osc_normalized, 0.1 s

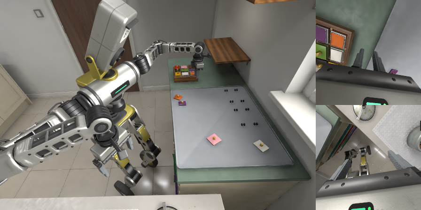R 320 -244 243, 0 0 -100, 0 -100 0, 110. L 242 581 101, 0 1 -100, 65 -76 -1, 26. Base. Camera 634 -375 753, -47 57 -67, 82 57 -8

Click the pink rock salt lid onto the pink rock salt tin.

[0.000, 0.000, 0.000, 0.000, 0.000, 0.000, -1.00, 0.105, -0.145, -0.006, -0.003, 0.003, -0.020, 0.47, 0.000, 0.000, 0.000]
